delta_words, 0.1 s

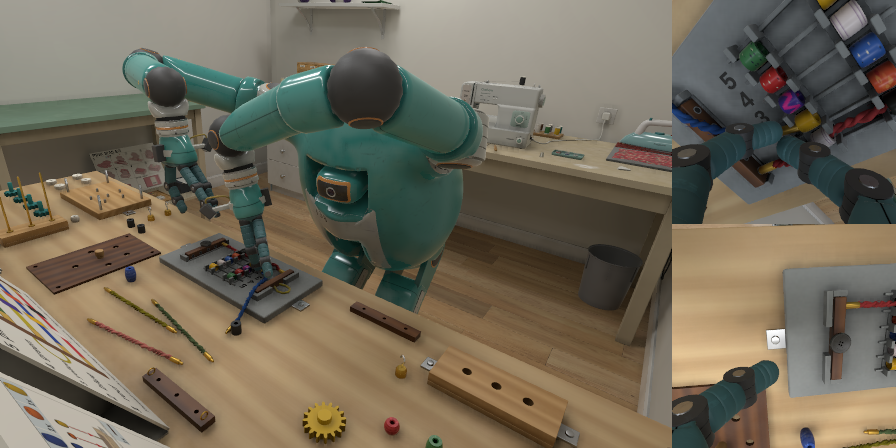R -294 340 798, 8 100 -6, 79 -10 -60, 87, tips 0 -12 145, 12 82 143, -12 101 130. L -120 396 686, 24 96 -15, -16 19 97, 43, tips 0 4 145, 12 -9 145, -12 -103 128. Base. Camera 434, 2 42 91, 100 -4 0

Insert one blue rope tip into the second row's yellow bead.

R right 0 open 1t500502499i500500500m500503497 L left 1 up 3 away 2 tipaway 0 open 14t500514500i500500500m500500500 B500500500
